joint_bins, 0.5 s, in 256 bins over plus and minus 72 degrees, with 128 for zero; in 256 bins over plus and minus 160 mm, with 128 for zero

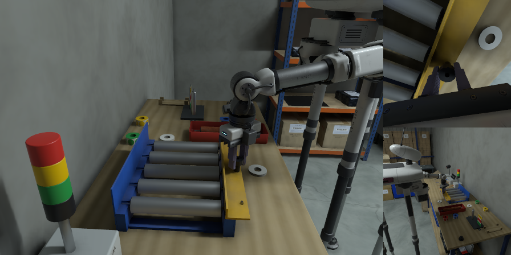R joints -94 107 100 99 74 78 -123, 605 368 90, 1 -1 -100, -86 -52 0, 29. Torso joints 648. Base. Camera 773 1019 500, -5 -91 -42, -100 5 1

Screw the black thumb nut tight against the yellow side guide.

127 120 121 128 134 135 233 0 127 128 128 128
